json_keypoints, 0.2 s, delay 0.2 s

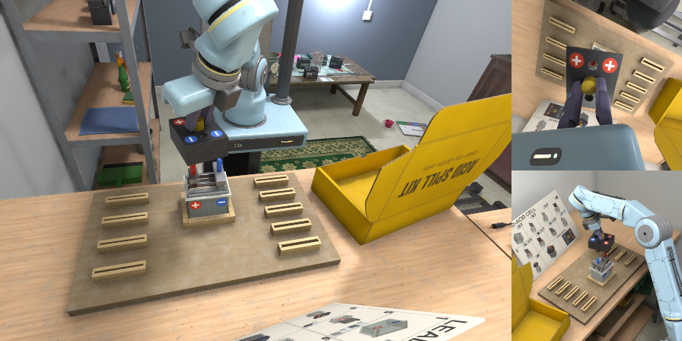R 558 -203 261, -30 -20 -93, -57 82 1, 20. Camera 1003 -245 513, -74 24 -63, 25 97 8
{"arm": {"points": [594.1, -178.9, 372.6, 569.8, -219.5, 260.5, 546.8, -186.9, 260.8]}}

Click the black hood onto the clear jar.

{"arm": {"points": [554.3, -160.4, 360.2, 555.9, -204.2, 248.0, 536.3, -200.5, 248.1]}}
